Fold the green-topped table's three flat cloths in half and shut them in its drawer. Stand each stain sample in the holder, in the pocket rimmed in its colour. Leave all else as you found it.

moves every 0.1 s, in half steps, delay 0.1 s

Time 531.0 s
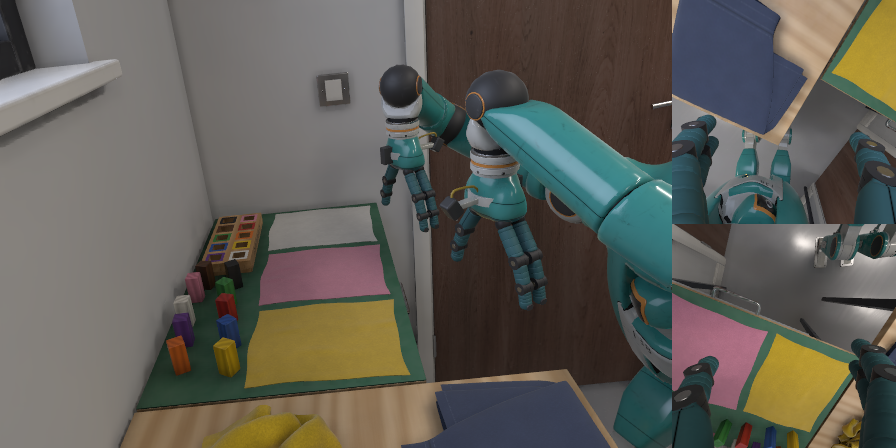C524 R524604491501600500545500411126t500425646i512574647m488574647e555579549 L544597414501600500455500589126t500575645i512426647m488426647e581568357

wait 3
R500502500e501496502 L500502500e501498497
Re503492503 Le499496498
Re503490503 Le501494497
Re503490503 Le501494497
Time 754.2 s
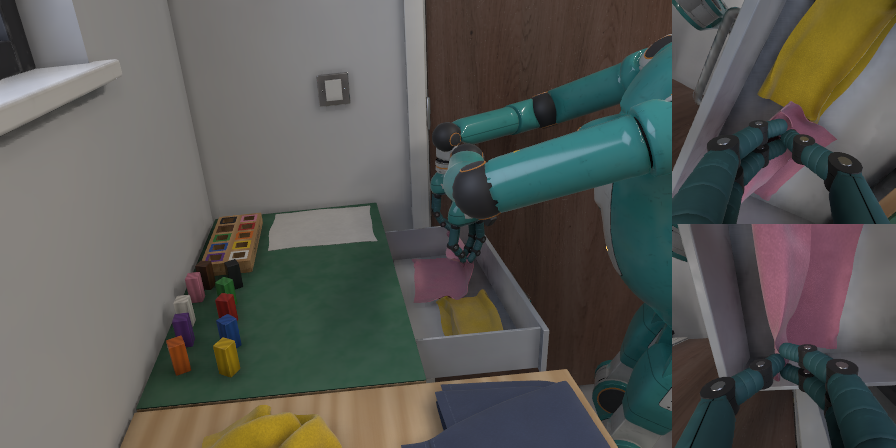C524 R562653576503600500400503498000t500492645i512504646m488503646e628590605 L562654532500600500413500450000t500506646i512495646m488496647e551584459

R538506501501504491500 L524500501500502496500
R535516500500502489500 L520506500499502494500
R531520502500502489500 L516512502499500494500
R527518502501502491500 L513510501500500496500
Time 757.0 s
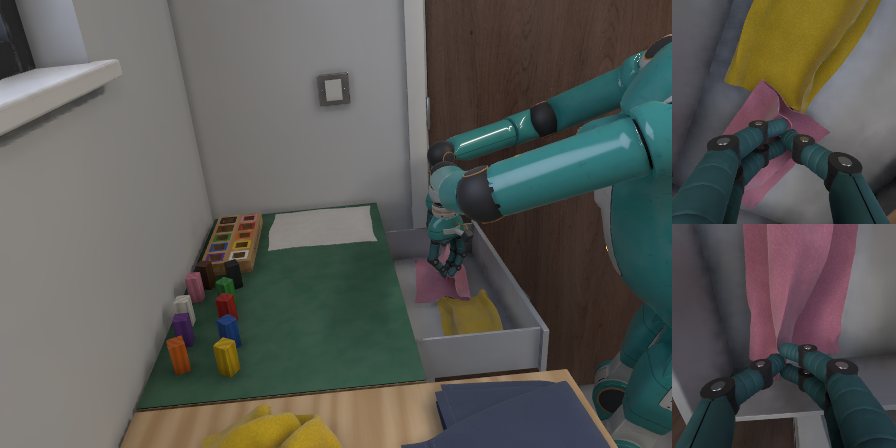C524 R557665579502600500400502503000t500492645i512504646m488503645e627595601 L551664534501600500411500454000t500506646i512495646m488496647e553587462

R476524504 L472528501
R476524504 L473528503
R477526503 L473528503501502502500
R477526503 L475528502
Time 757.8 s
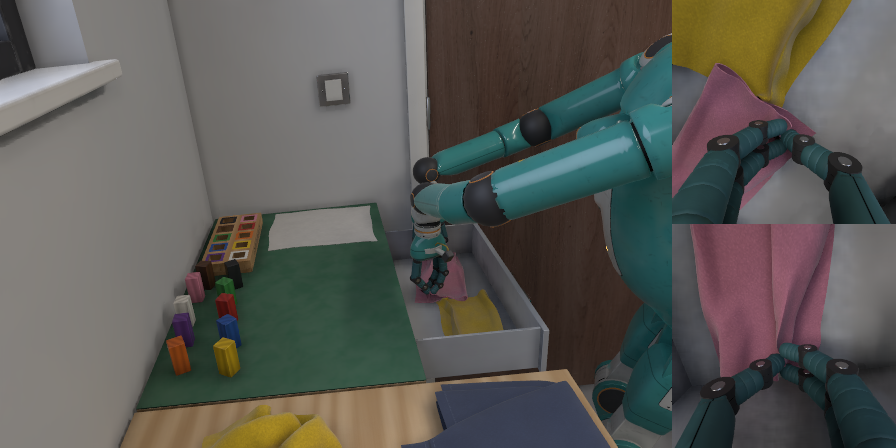C524 R547676580500600499400501503000t500492645i512504646m488503645e618598591 L540676535500600500411500454000t500505646i512495646m488496647e557591467

hold
R501502502
R501502502
hold
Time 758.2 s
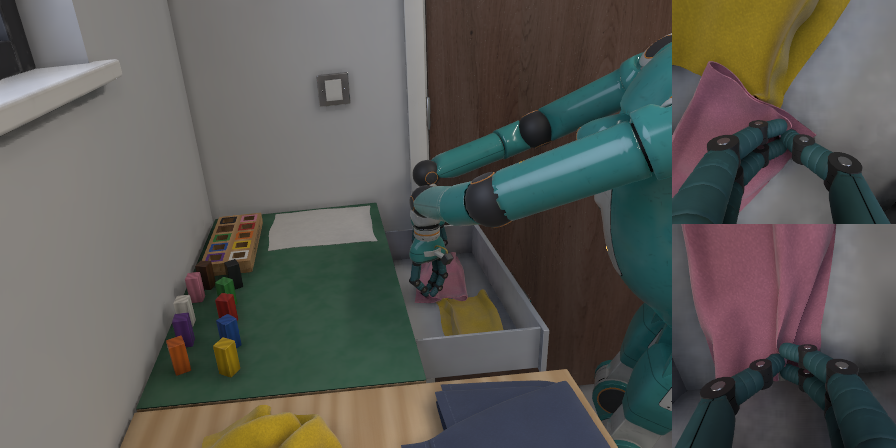C524 R547677580500600500400500503000t500492645i512504646m488503645e618598589 L540677535500600500411500454000t500505646i512495646m488496647e558592468

hold
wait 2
R498502501t500516492m500490495 L498504501m500513493
R497506499t500509495i500495496m500497497 L497506503t500490494i500506497m500506496
R495506498t500495499i500508499m500509500 L499506503t500506498i500493499m500492499
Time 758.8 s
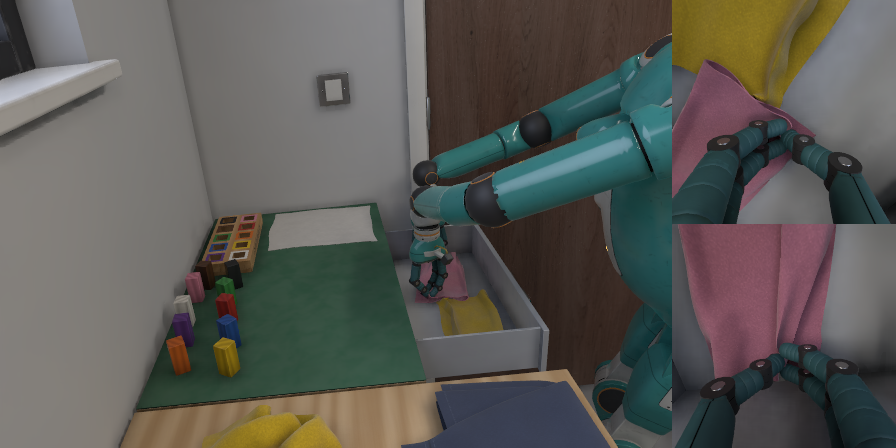C524 R547678580500600500400500503000t500492645i512504646m488503645e618598589 L539678535500600500411500454000t500505646i512495646m488496647e558592468

R495506498t500486501i500517501m500518501 L498504501t500516500i500485500m500484500
Rt500484502i500518502m500518502 L498502501t500518501i500484501m500482501
R496500500i500512501m500512501 L498500501t500513501m500488501
R494500501t500495500 L498500501t500505500i500495500
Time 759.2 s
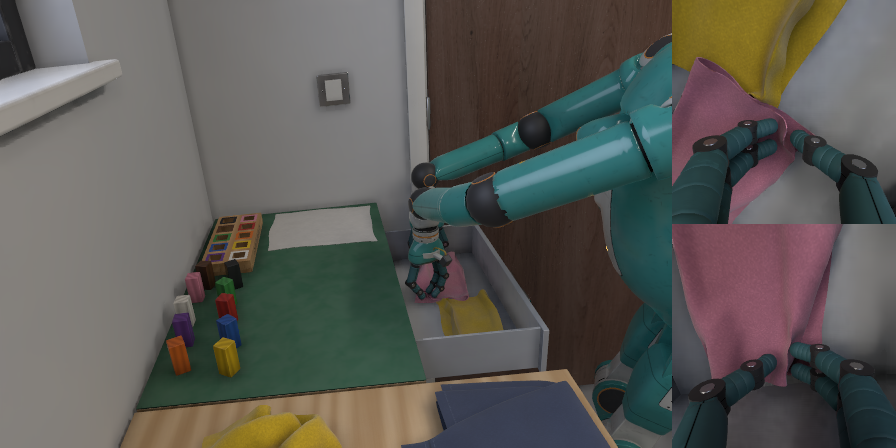C524 R546679579500600500400500503019t500481645i512517647m488517646e617599588 L539679535500600500411500454018t500518645i512483646m488483646e559593469

Rt500499500 Lm500499500
R496500500 L498500501
L498500501
hold
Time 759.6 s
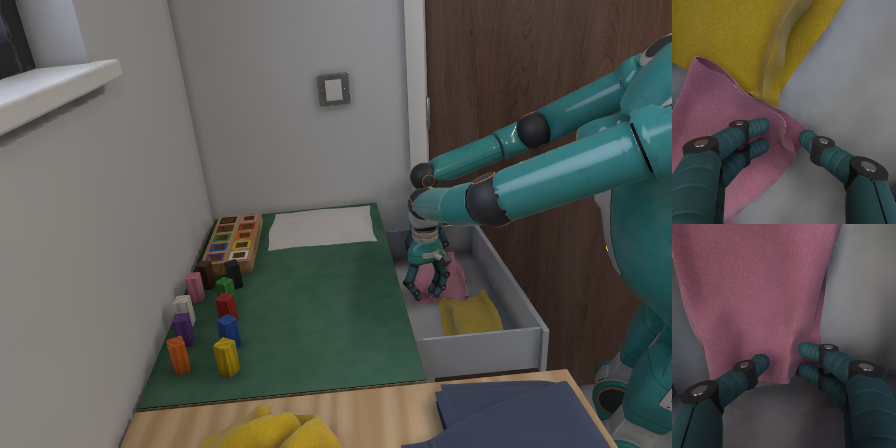C524 R545679579500600500400500503028t500477646i512522646m488522646e616598587 L539679535500600500411500454028t500523645i512478646m488478647e559593469

R499500498
hold
hold
R500492500 L500494500
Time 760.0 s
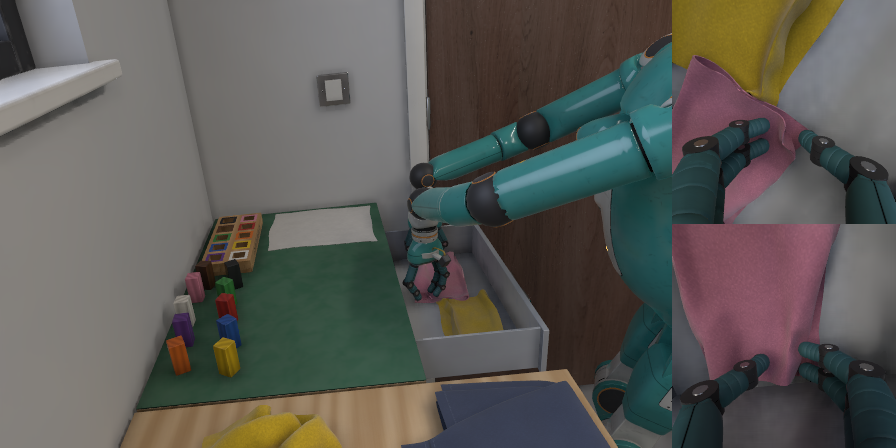C524 R545679579500600500400500503028t500477646i512522646m488522646e616598587 L538679535500600500411500454028t500523645i512478646m488478647e559593469

R500484500 L500484500
R500474500 L500474500
R502466499 L502466499
R503460497500498500500 L504460498498504501500
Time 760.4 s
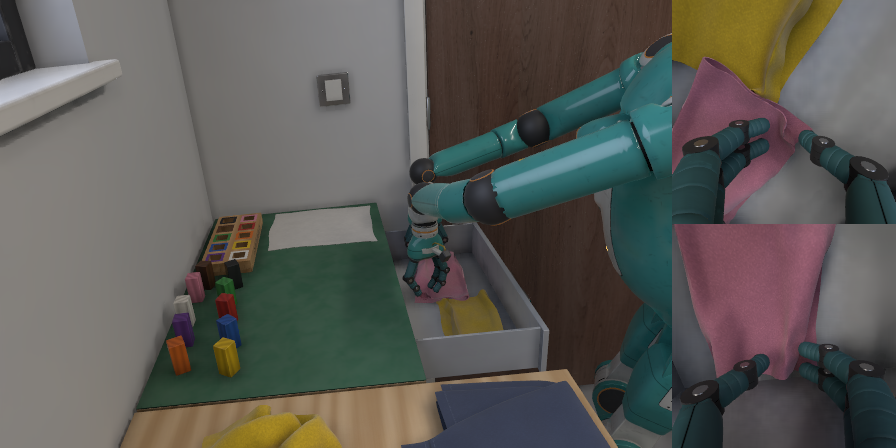C524 R545675579500600500400500503028t500477646i512522646m488522646e616597588 L538675535500600500411500454028t500523645i512478646m488478647e558591468

R506456493 L508456499498510501500
R507456491500496500500 L513456495499514498500
R506458489500494500500e504480520 L516458496499518498500
R506460489500494500500 L516460496500520500500
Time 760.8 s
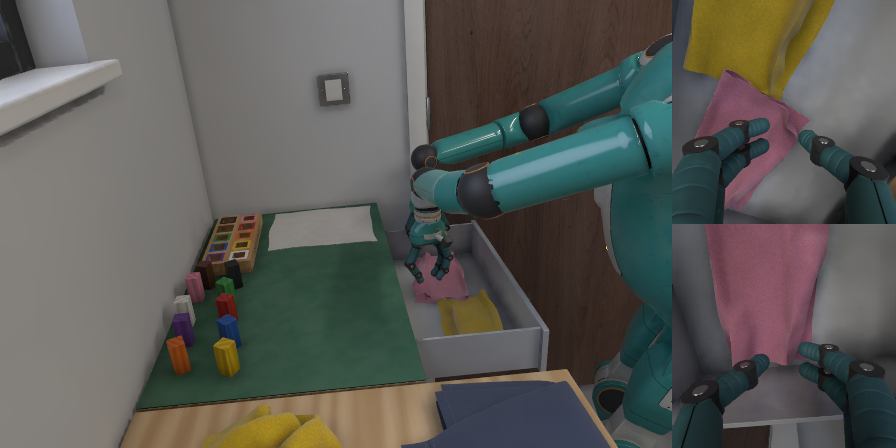C524 R546667578500600500400500501028t500477646i512522646m488522646e618595593 L540667535500600500408500460028t500523645i512478646m488478647e554587465

R506462489500496500500 L516460497500520500500
R507466491499496498500 L513466495499516498500
R505472491500496500500 L512472497499512498500
R503482497 L506482498500510500500
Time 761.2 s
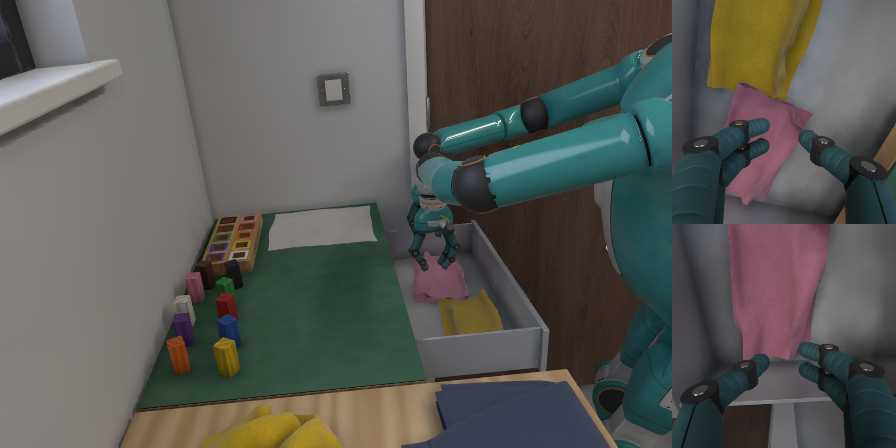C524 R547658576500600500400500497028t500477646i512522646m488522646e619591596 L543658534500600500404500473028t500523645i512478646m488478647e551582462

R501490497500498500500 L504488498500506500500
hold
R499498498
hold
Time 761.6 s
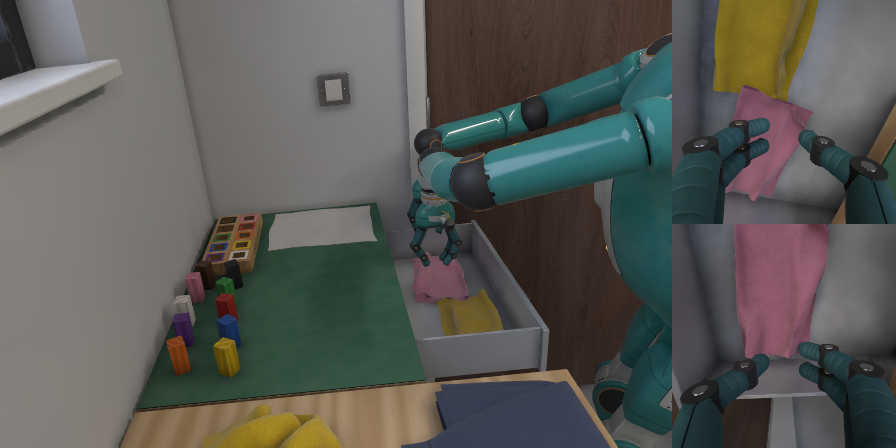C524 R547656575499600500400499495028t500477646i512522646m488522646e619590597 L544655533500600500403500478028t500523645i512478646m488478647e551581461

hold
R498492501500502500500t500502500i500498500m500498500 L498492501500504500500t500498500i500502500m500502500
R494482501t500505498i500497499m500497499 L496484502500506500500t500496499m500504499
R489470500499504498500t500502500i500498500m500498500 L493470503500508500500t500498500m500502500
R486462502499508498500t500505498i500496499m500497499 L489462505500512500500t500495499i500503500m500504499
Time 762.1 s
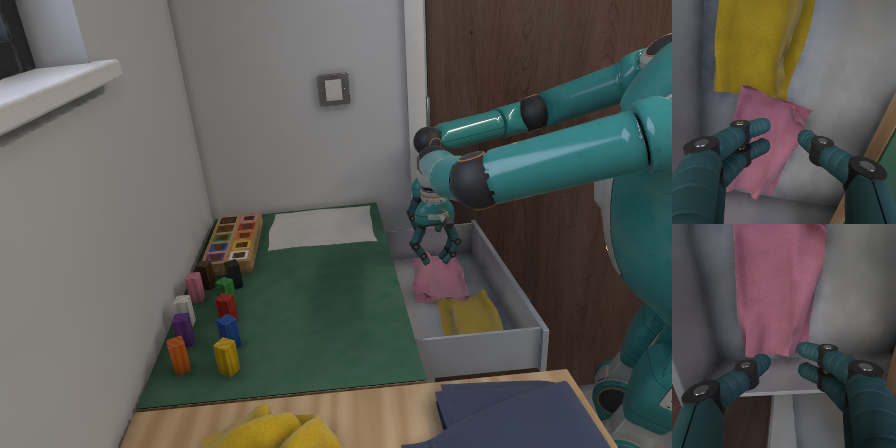C524 R547654575500600500400500496026t500478646i512521646m488522646e618589597 L544654534500600500402500479026t500522645i512479646m488479647e550580461

R479454502500510500500t500499501i500500501m500500501 L481454506500516500500t500501500i500500501m500500501
R473454503500512500500 L472454510499520498500m500499500
R463462505500512500500 L458462513499524498500
R458474509500514500500 L448474516499524498500m500499500
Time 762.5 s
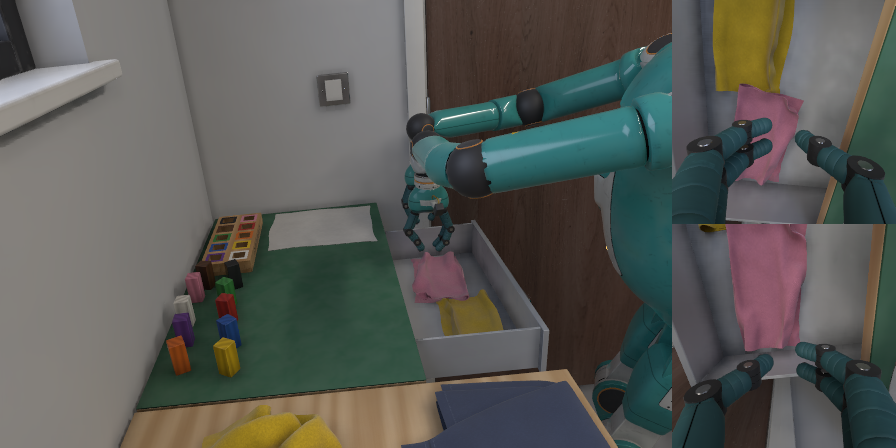C524 R543645575500600500400500503022t500480645i512520647m488520647e614585595 L540645535500600500400500491023t500520645i512480647m488481647e549575462

R457482507500514500500 L442482516499524498500
R457484507500512500500 L444484517501524497500
R464486507500510500500 L453486513501520497500
R472490505501510502500 L463490511500516500500
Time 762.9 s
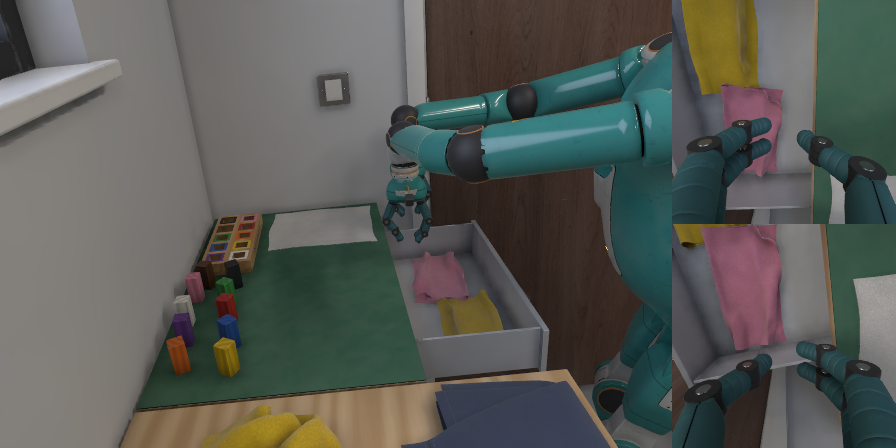C524 R535641577501600500401501512024t500480646i512520647m488520647e607580588 L529641538502600499400502507024t500521645i512480647m488480647e551571469

R480494504 L475494508500512500500
R488496503502504499500 L484496504
R494498501 L492498501501502502500
hold
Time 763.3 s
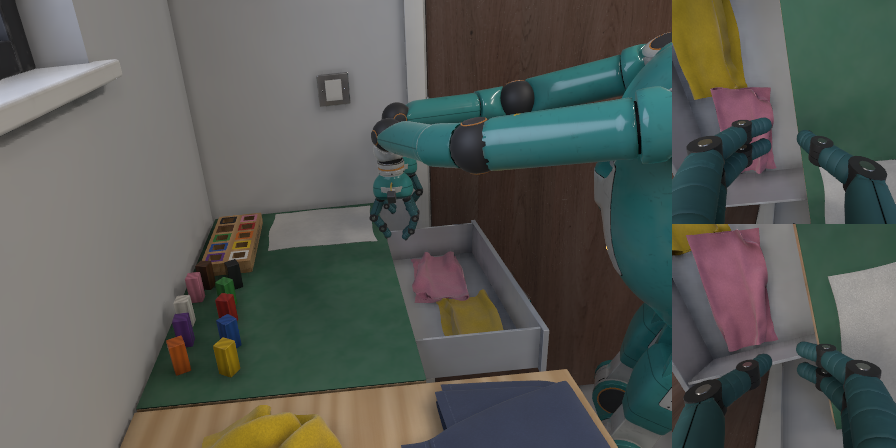C524 R529639578501600500402501518024t500480646i512520647m488520647e603577583 L522639540504600499402504518024t500521645i512480647m488480647e553569474

hold
hold
hold
Re502510499
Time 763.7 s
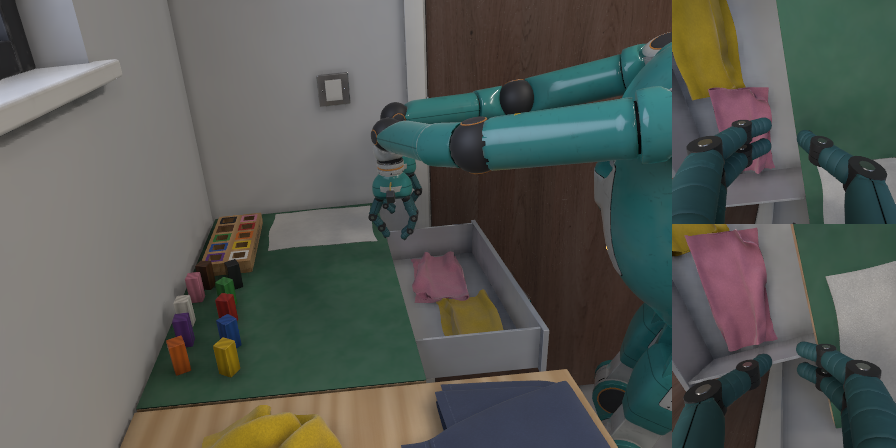C524 R529639578501600500402501518024t500480646i512520647m488520647e603577583 L522639540503600500402503518024t500521645i512480647m488480647e553569474

Re503522492
Re502530484
Re500528480
Re500526478
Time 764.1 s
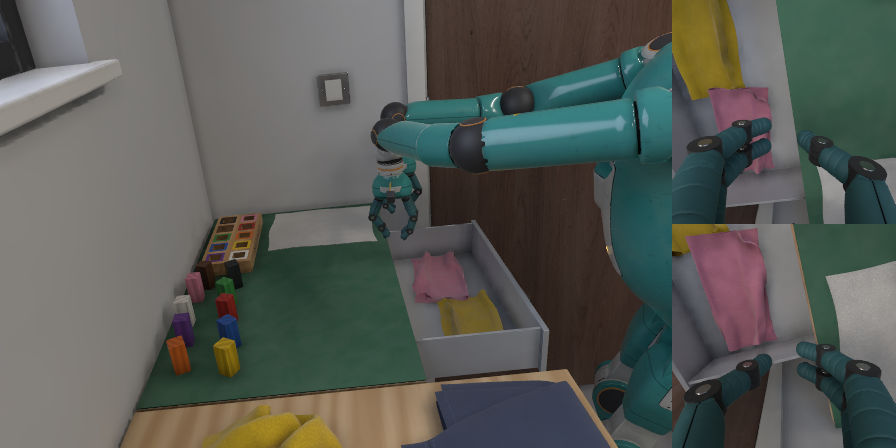C524 R529638578501600500402501518024t500480646i512520647m488520647e603580581 L522639540502600500402503518024t500521645i512480647m488480647e553569474

Re500524478
R499500498e499522477
Re498520475
Re497518473
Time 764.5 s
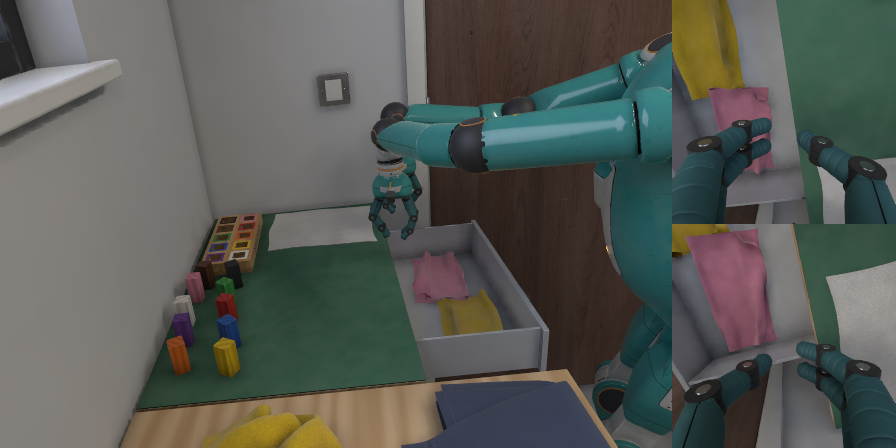C524 R529638578501600500402501518024t500480646i512520647m488520647e603586576 L522639540503600500402503518024t500521645i512480647m488480647e553569474

Re496516471
Re496514471
Re496512471
R499500498e496510469
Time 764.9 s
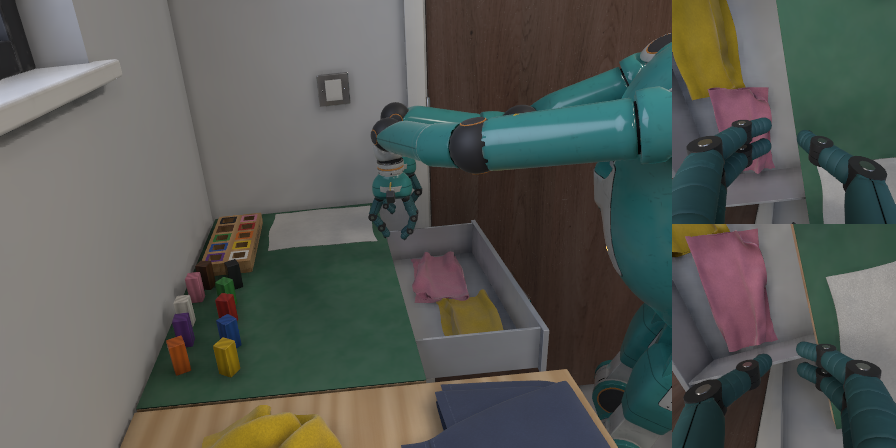C524 R529638578501600500402501519024t500480646i512520647m488520647e602589571 L522639540503600500402503518024t500521645i512480647m488480647e553569474

Re497506477
hold
hold
hold
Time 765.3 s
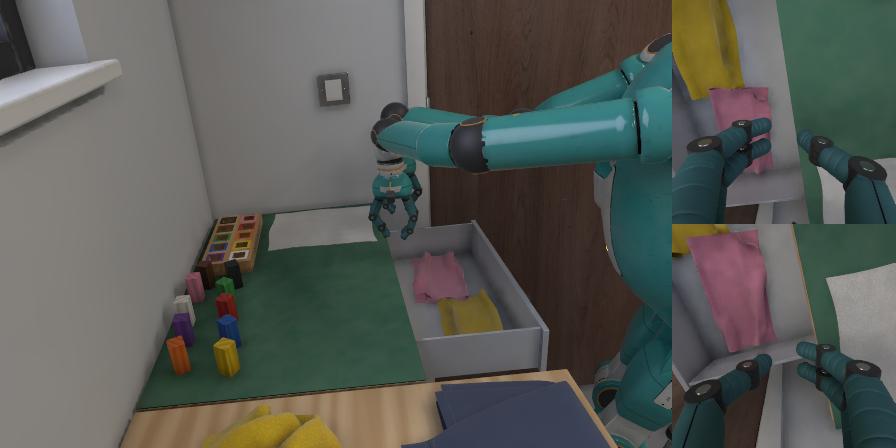C524 R529638578501600500402501519024t500480646i512520647m488520647e601590566 L522639540503600500402503518024t500521645i512480647m488480647e553569474

B502499501
R500500500 B507495504
B515488509
B523482513
B531476517
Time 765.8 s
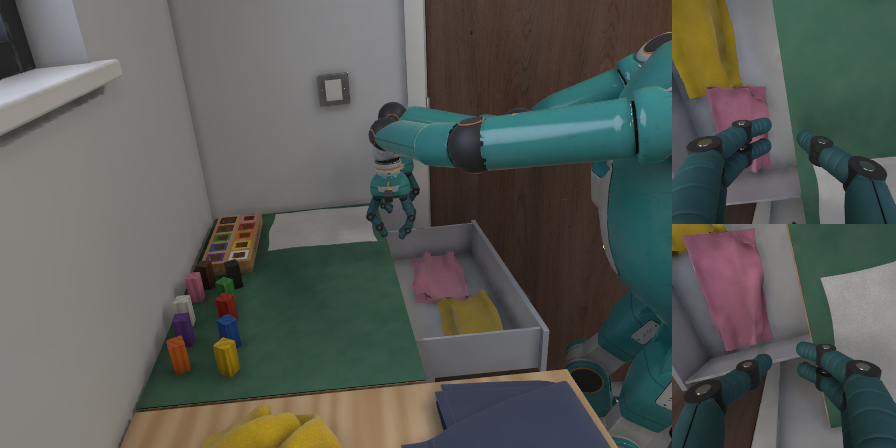C524 R527638578500600501402500518024t500480646i512520647m488520647e598590569 L521638540502600500402502517024t500521645i512480647m488480647e551569476

L497502503 B537472521
B541469524
B544467525
B545466526
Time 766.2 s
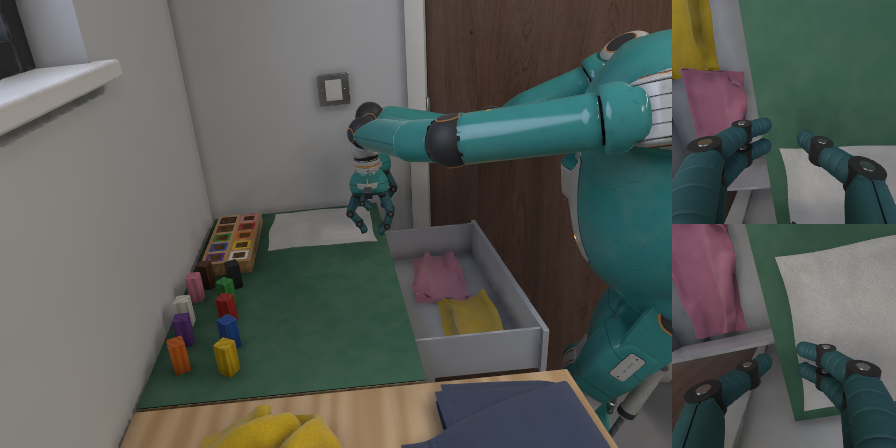C524 R514638587501600500401500512024t500480646i512520647m488520647e584590582 L509639549502600500401502512024t500521645i512480647m488480647e543569486

B545466526
B543468525
B539471523
B534474520
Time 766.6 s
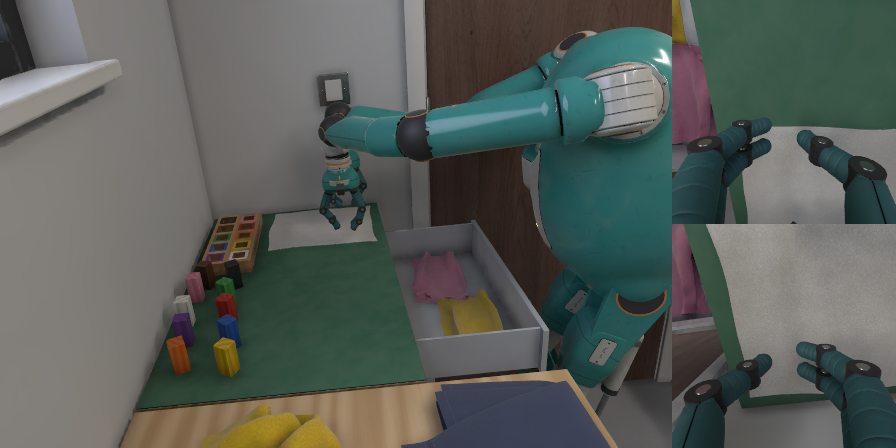C524 R494639597501600500400501505024t500480646i512520647m488520647e565590597 L493639558503600500400503504024t500521645i512480647m488480647e531569498

B528478516
B520484511
B512491507
hold
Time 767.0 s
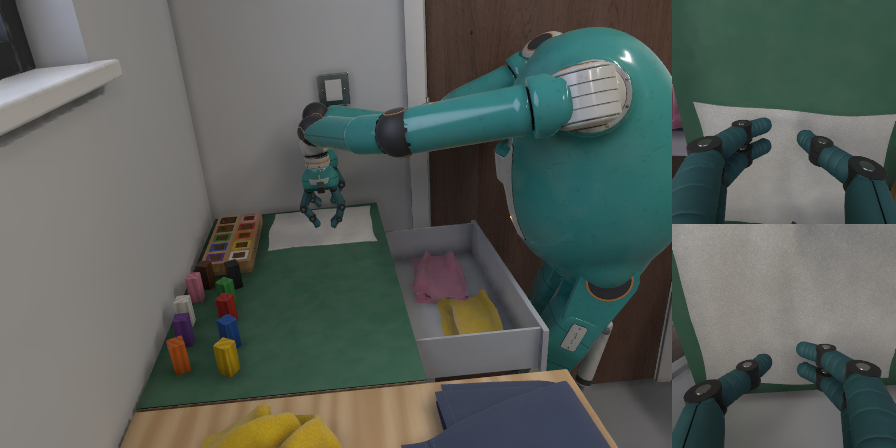C524 R479639603501600500400501499024t500480646i512520647m488520647e552590606 L480639565503600500400503499024t500521645i512480647m488480647e523569506

hold
hold
hold
hold
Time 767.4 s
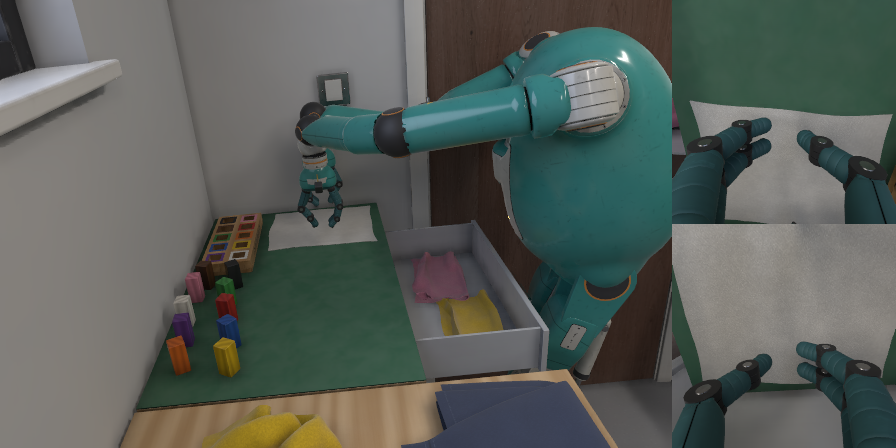C524 R478638603500600500400500498024t500480646i512520647m488520647e551590607 L479638565503600500400503498024t500521645i512480647m488480647e523569506

hold
hold
R499502503t500498500i500501500m500501500 L500502500m500499500
R499508507 L497508503
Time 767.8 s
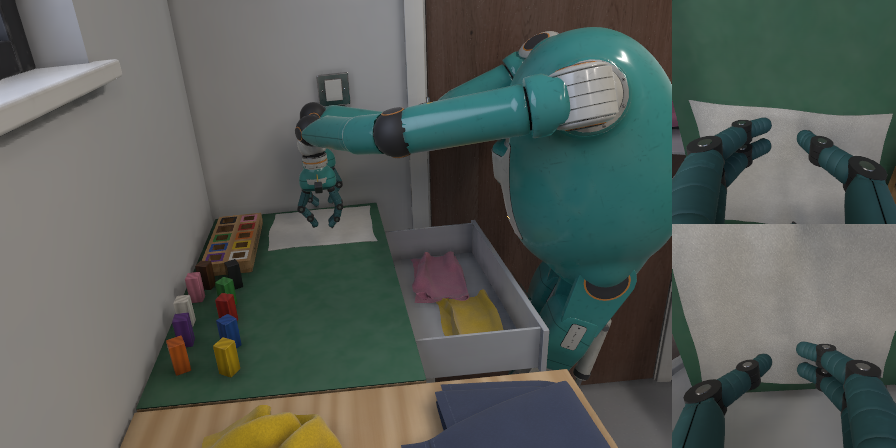C524 R478639603501600500400501498024t500480646i512520647m488520647e551590607 L479639565503600500400503498024t500521645i512480647m488480647e523569507

R497514514t500499500 L497514508
R496516517 L497516508i500499500
R495518519 L496518510
R495520519499500503500 L494522511
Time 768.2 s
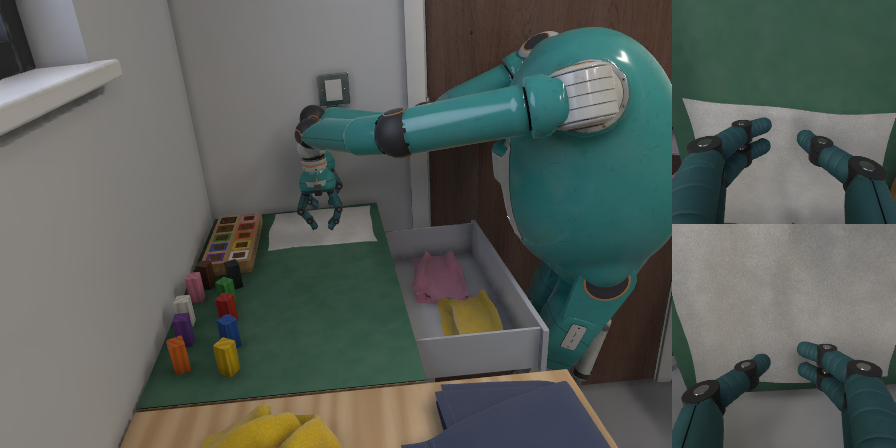C524 R477641606501600500400501498026t500478646i512521647m488521647e551590608 L478641566503600500400503498025t500521645i512480647m488479647e524571509

R495522519 L494524511
R497524519 L495524509500500500500
R497522514 L496522506
R497520508 L499520503
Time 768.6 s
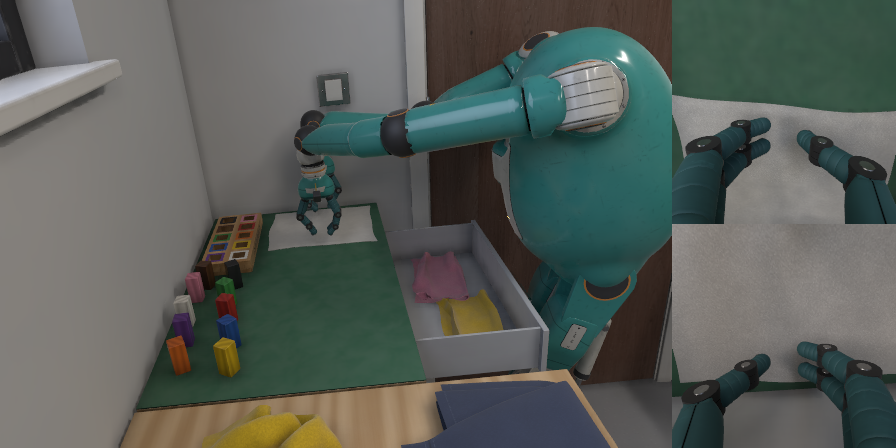C524 R476646610500600500400500498026t500478646i512521647m488521647e551590609 L477646568503600500400503498025t500521645i512479647m488479647e527573516

R497514503 L499516503
R498510501 L499510503
hold
L500502500
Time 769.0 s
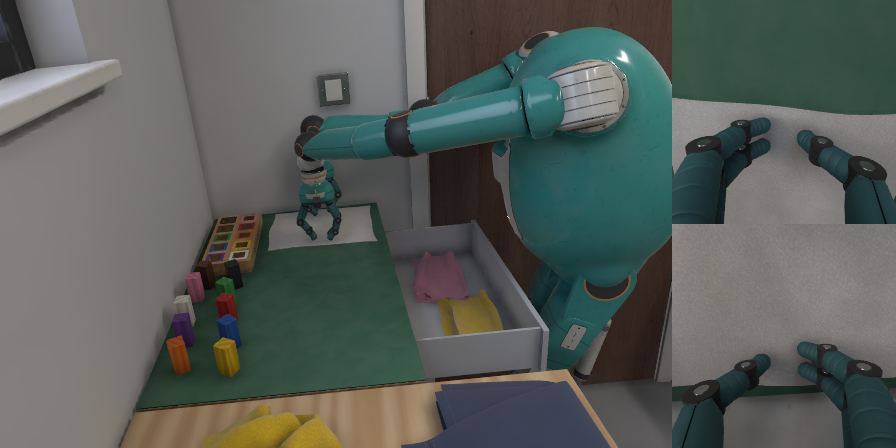C524 R476649611500600500400500499026t500478646i512521647m488521647e550589609 L477649569503600500400503498025t500521645i512479647m488479647e529574520

hold
hold
hold
R501504502 L500502500
R501506502 L500506500
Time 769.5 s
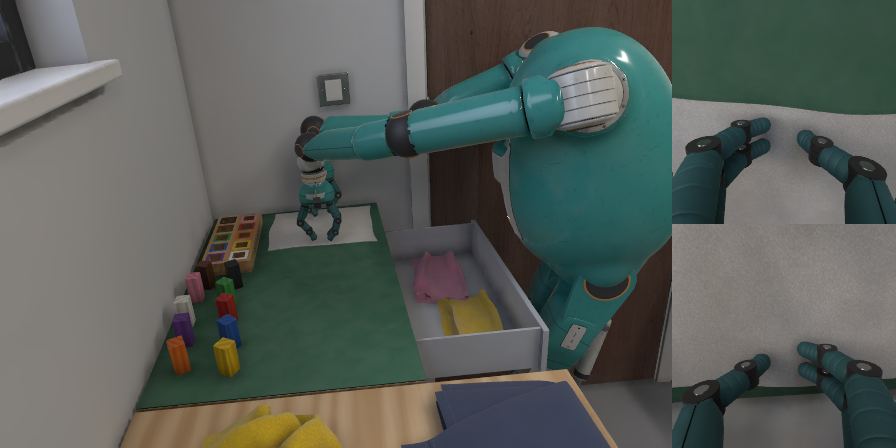C524 R476649611500600500400500498026t500478646i512521647m488521647e550589609 L477650569503600500400503498025t500521645i512479647m488479647e529574520

R500508500 L500508500
R500508500 L500508500
R500510500 L500510500t500501501
hold
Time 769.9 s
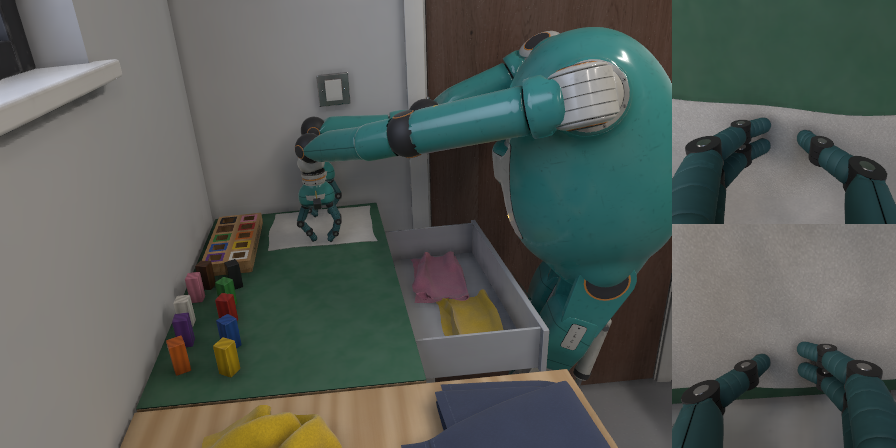C524 R476650611499600500400499498026t500478646i512521647m488521647e550588609 L477650569503600500400503498025t500522645i512479647m488479647e529575521

L500510500
hold
hold
Rm500500499 L500508500
R500508500i500500499
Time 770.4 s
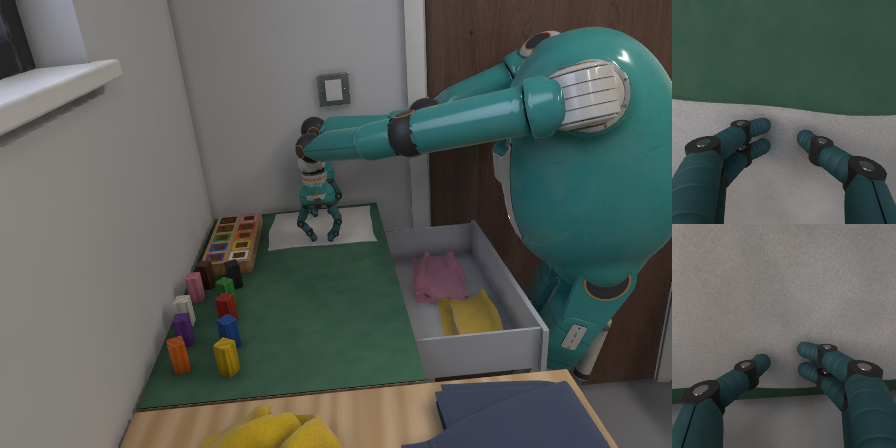C524 R476650611499600500400499498026t500478645i512521647m488521647e550588609 L477650569502600500400502498025t500522645i512479647m488479647e530575521

L500506500
hold
R498506501m500500501
Rt500503499i500499500m500499500
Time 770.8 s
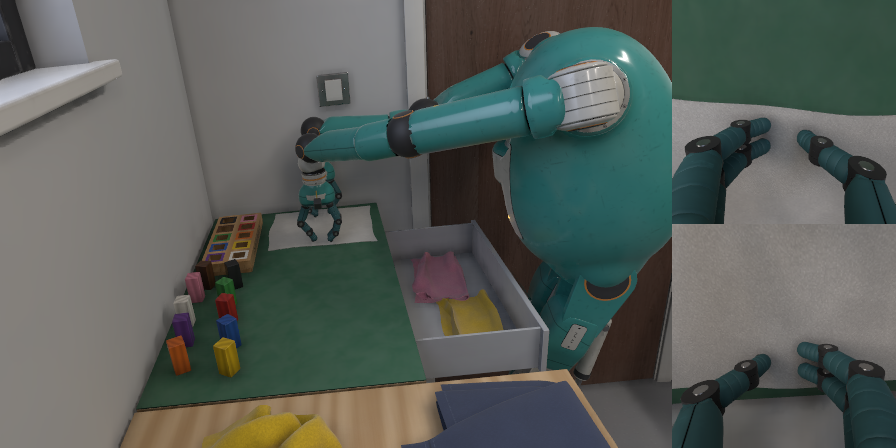C524 R476650611500600500400500498025t500478645i512521646m488521646e550588609 L477650569502600500400502498025t500522645i512479647m488479647e529575520

Rt500507498i500495499m500495499 Lt500502501
Rt500511496i500492498m500492497 L500506500i500500499
R498506501500500500500t500510497m500493498
R500506500500500496500t500505499i500497499m500496499
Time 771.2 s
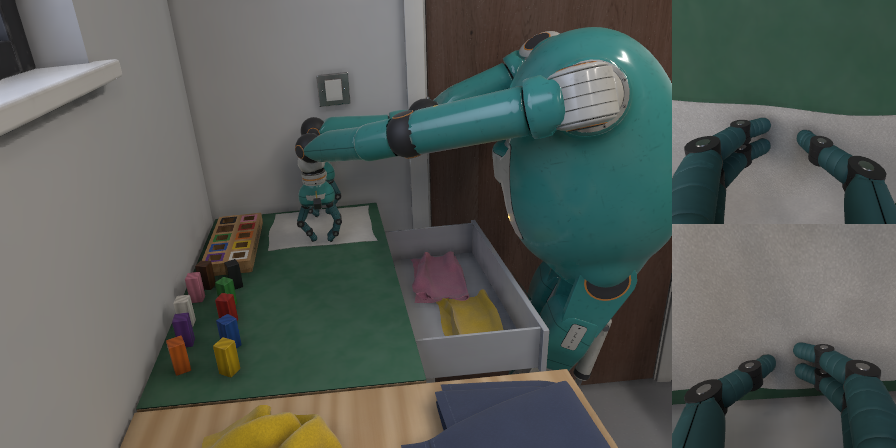C524 R476650611500600500400500498013t500486643i512516645m488516645e550588609 L477650569502600500400502498025t500521645i512479646m488479647e529575520

R500506500t500491503i500506502m500506502
R502508499500500496500i500507503 Lt500503501i500500501
R500500500500500500500t500491503i500508504m500507503 L500500500500500500500
Rt500493502i500509503m500507502 Lt500503501
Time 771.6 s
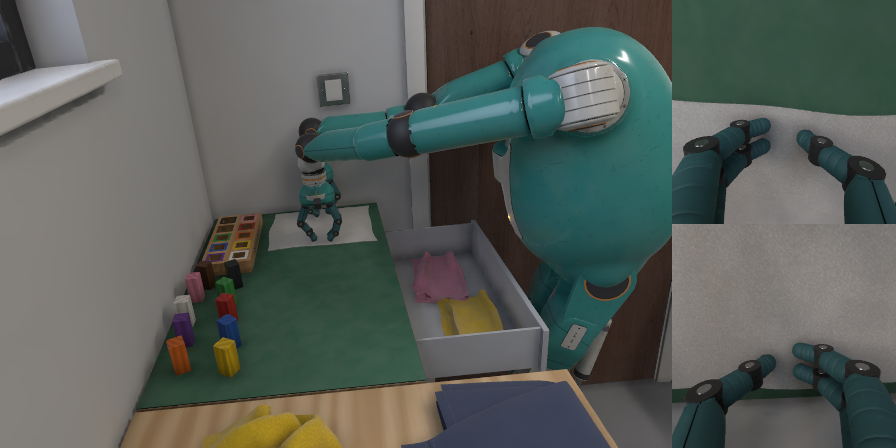C524 R476650611502600500400502498015t500483644i512516645m488516645e548584608 L477650569502600500400502498025t500521645i512479646m488479647e529575520

Rt500495502i500509503m500506502
Rt500496501 L498502501
Ri500508502m500504502
Rm500504501
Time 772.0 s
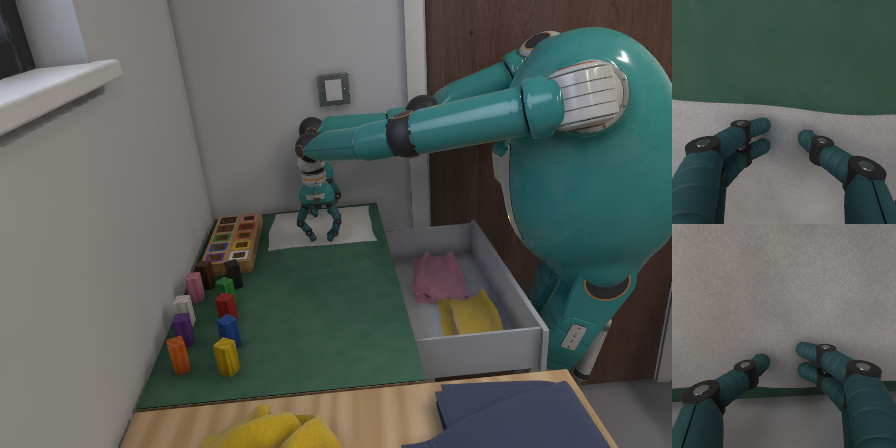C524 R475650611501600500400501498026t500477646i512520647m488521647e549586609 L476650569502600500400502498026t500523646i512479647m488479647e529575520

hold
R498508501t500501500 L500506500
Rt500502500 L500508500
R500510500m500503501 L500512500t500501500
Rt500503499
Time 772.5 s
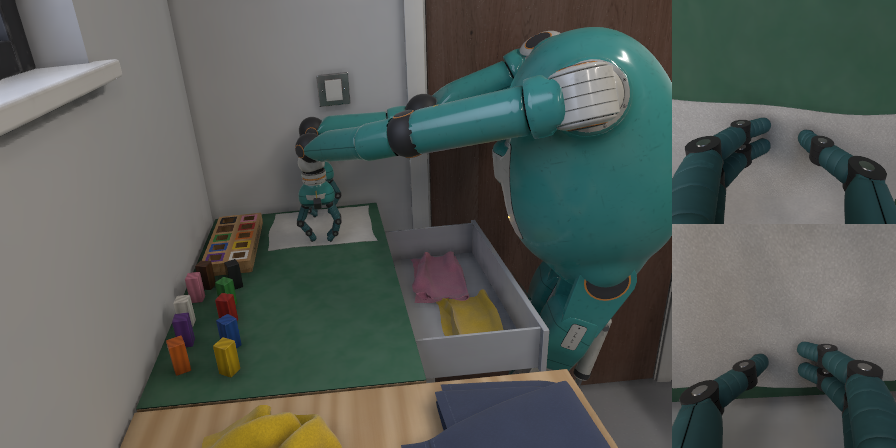C524 R475650611501600500400501498028t500476646i512521647m488521647e549585609 L476650569502600500400502498027t500523646i512479647m488479647e529575521

hold
R498510501
hold
Rt500499500
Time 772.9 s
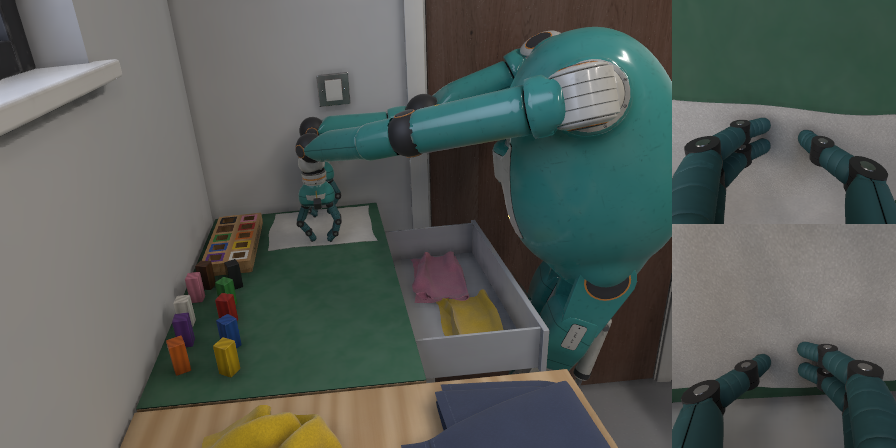C524 R475650611501600500400501498026t500478645i512521646m488521647e549585609 L476650569502600500400502498027t500523645i512479647m488479647e530575521

Lt500500501
hold
Rm500503501
hold
Rt500504500i500498501m500497500 L500510500t500495500i500505500m500505500
Ri500496500m500496500
R500508500t500504500i500496500m500496500 L500508500t500494500i500506500m500505500
Rt500501500i500495500m500495500 Lt500500499i500502499m500505500
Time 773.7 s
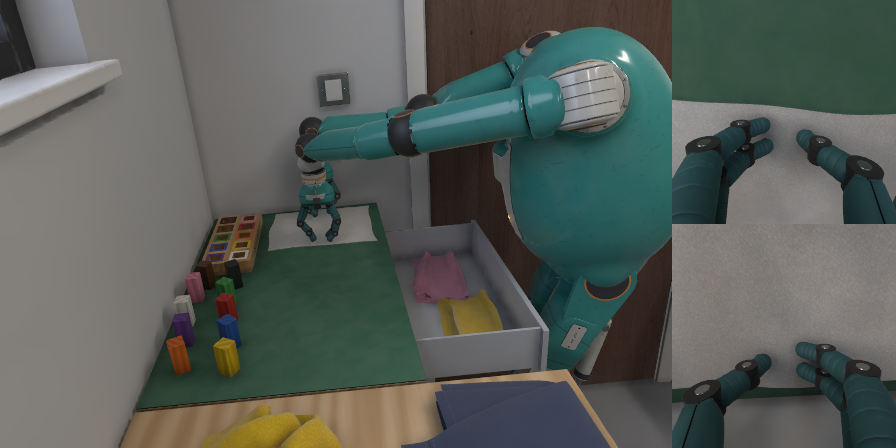C524 R475650611500600500400500498023t500479646i512519647m488519647e549585609 L476650569502600500400502498023t500521646i512478647m488483647e530574521

Rm500495500 Lt500500499i500501499m500505500
R503508501i500498500m500495500 Lm500505500
Rt500501500i500499500m500495500 Lm500505500
Rm500495500 L502506499m500506500
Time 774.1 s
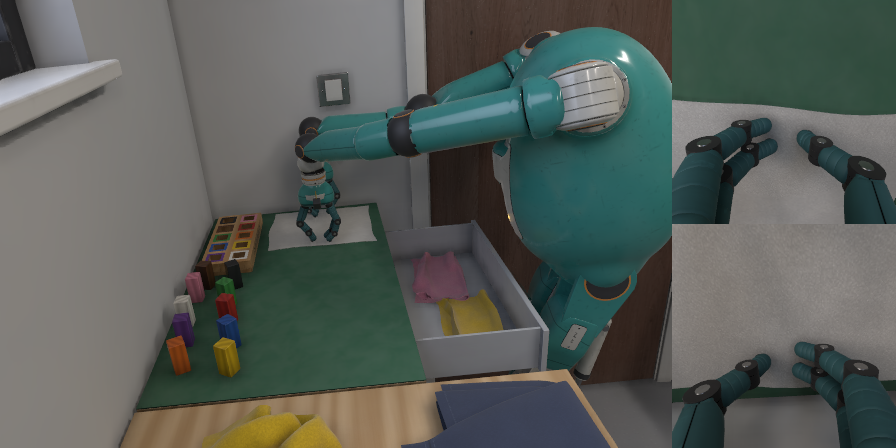C524 R475650611500600500400500498021t500479646i512519647m488515647e549585609 L476650569502600500400502498021t500521645i512480646m488487647e530575521

Ri500499500m500494500 Lt500497499i500502499m500503498
Rm500494500 L500508500t500490497i500508498m500508497
R503510501m500494500 Lt500484494i500512496m500512494
Rt500505498i500496499m500496498 L502508499t500484494i500512496m500511495
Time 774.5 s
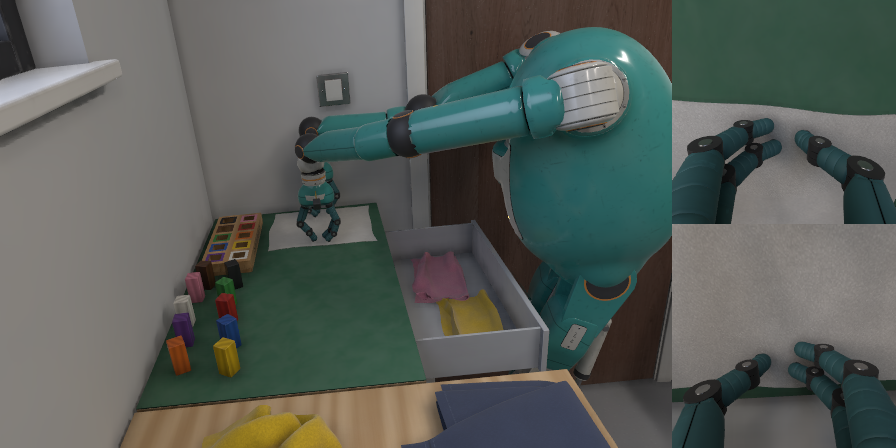C524 R475650611500600500400500498019t500478646i512518647m488511647e549585609 L476651569502600500400502498011t500517644i512484645m488492645e529575521

Rt500512496i500492497m500491496 Lt500489496i500510497m500508497
Rt500517493i500487495m500487493 L500504500t500494498i500506499m500505499
Rt500515494i500489496m500487494 L501504502t500495499i500504500m500506499
R504506500i500492497m500491496 Lt500505505i500496504m500497504
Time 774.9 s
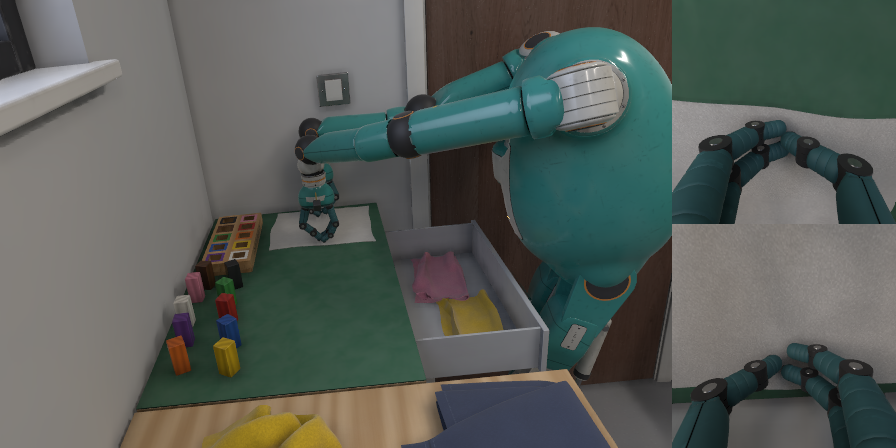C524 R475651611501600500400501498000t500492641i512509644m488502643e549585609 L476651569502600500400502498000t500506640i512494642m488498643e530575521

R498498501500500500500i500495499m500494498 L500500500t500505505i500497504m500498504
Rt500505498m500493498 Lt500503504i500498503m500499503
R498500501i500497500 Lt500499502i500501502m500502502
Rt500506498i500497499m500492497 Lt500497501i500503501m500502501
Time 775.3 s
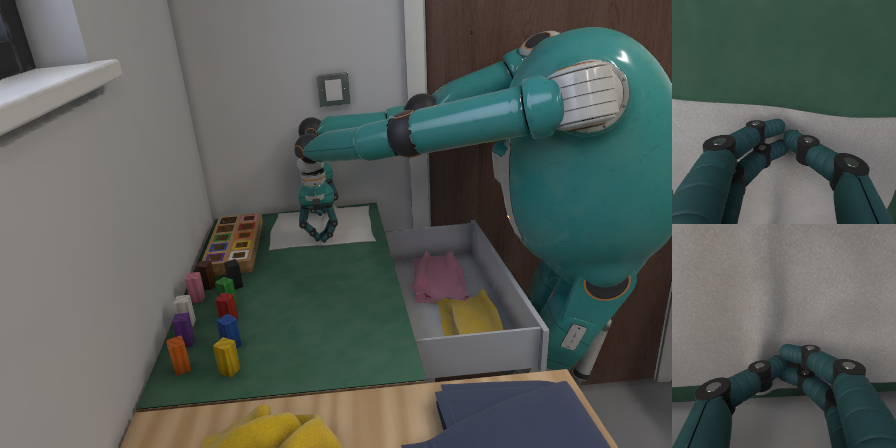C524 R475650611501600500400501498000t500494640i512504642m488501643e549584609 L476651569502600500400502498000t500508644i512493646m488498646e530575521

Rt500507498i500496499 Lt500496500i500504500
Rt500496505i500503504m500504503 Lt500495500i500505500
Rt500496504i500503504 Lt500494500i500505500
R500500500t500499503i500500503m500501502 Lt500496498i500502499m500504498
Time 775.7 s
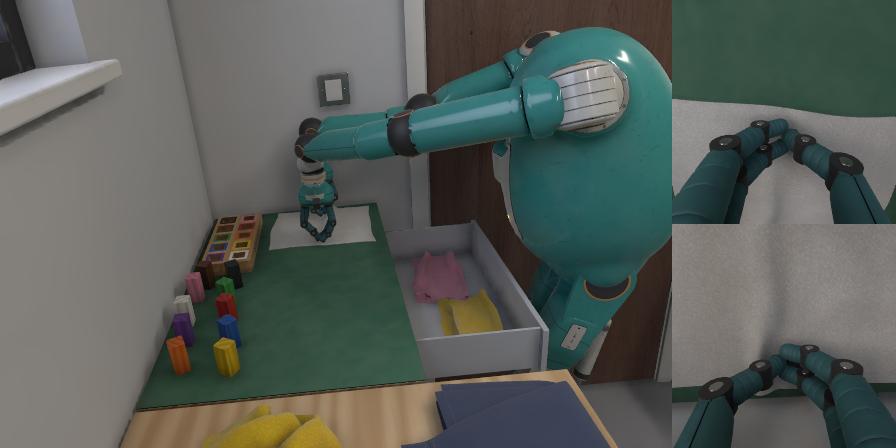C524 R475650611501600500400501498000t500493643i512504645m488502645e549585609 L476650569502600500400502498000t500507646i512496647m488498647e530574521

R500494500t500502501i500498501m500498501 L504504500t500489495i500507497m500509496
R500488500t500503501i500496501 L504500500t500483491i500512494m500514493
R500482500t500504500i500496500 L502494499t500481490i500513494m500514493
R500484500t500505500 L500490500i500512494
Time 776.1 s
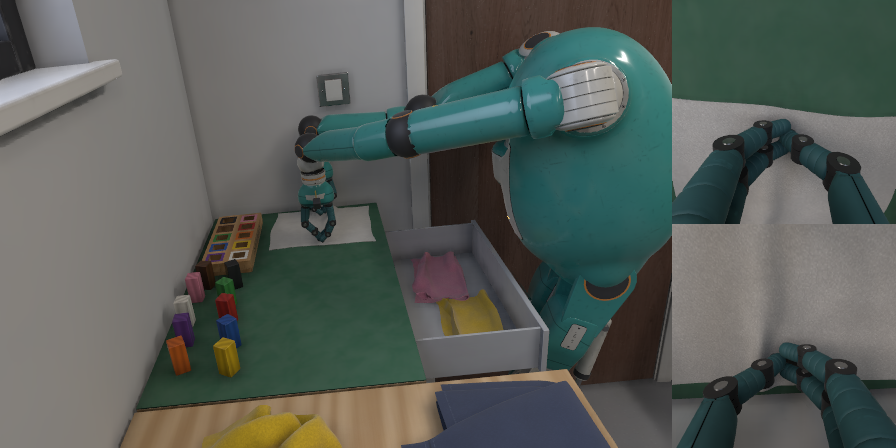C524 R475649611501600500400501498000t500493646i512504647m488502647e549585609 L476650569502600500400502498000t500504646i512498646m488499647e529575520

R500492500t500504498i500496498m500496498 Lm500514493
Rt500511495i500490496m500490496 L502500499t500484491
Rt500501499i500501499m500501499
Lt500502501i500497501m500496500
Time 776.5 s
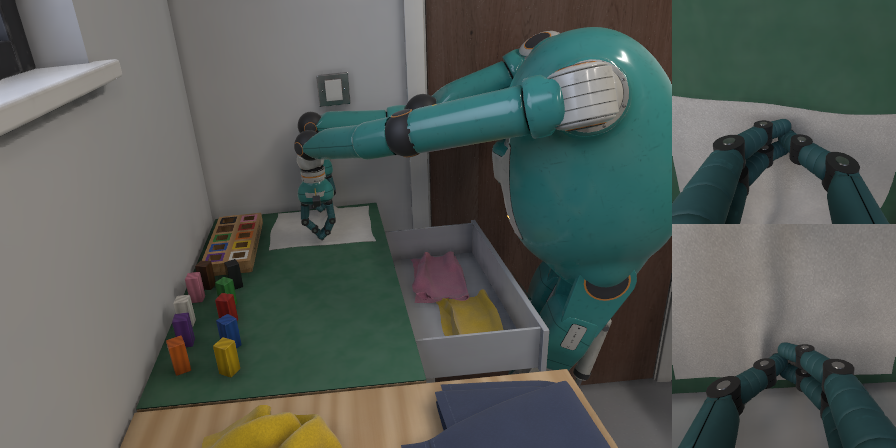C524 R475647611501600500400501498000t500495646i512502647m488501647e549585609 L476649569502600500400502498000t500503645i512499646m488500647e528574520

hold
Rt500503499i500498499m500499499 Lt500501500i500498500
R502504499t500507497i500495498m500495498
L503504501
